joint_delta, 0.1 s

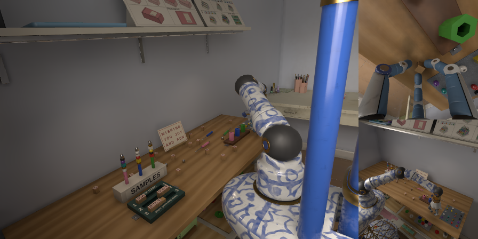R joints 41 65 -47 61 44 70 -12, 341 -539 26, 0 -1 -100, 31 -95 1, 30, tips 0 -24 147, 20 11 146, -20 11 146. Torso joints 476. Base. Camera -119 653 546, 64 -70 -32, -75 -65 -9

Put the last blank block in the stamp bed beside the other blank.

R500500500500500499500480t500512500i490495500m510494500 B500500500
